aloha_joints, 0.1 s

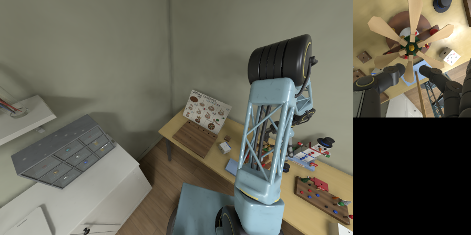R joints -13 39 -52 113 36 49 88, 576 -278 1065, -6 -3 -100, -84 -55 6, 27, tips 0 -26 176, 30 116 164, 0 24 178, -30 124 157. Torso joints 608. Base. Camera 17 223 1759, 66 17 -73, 25 -97 0
[-0.224, 0.677, -0.908, 1.970, 0.633, 0.858, 1.537, 0.18, 0.000, -0.026, 0.176, 0.030, 0.116, 0.164, 0.000, 0.024, 0.178, -0.030, 0.124, 0.157, 0.608, 0.000, 0.000, 0.000]

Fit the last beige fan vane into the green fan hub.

[-0.268, 0.643, -0.970, 1.952, 0.596, 0.921, 1.559, 0.31, 0.000, -0.038, 0.176, 0.030, 0.121, 0.160, 0.000, 0.036, 0.178, -0.030, 0.124, 0.157, 0.609, 0.000, 0.000, 0.000]
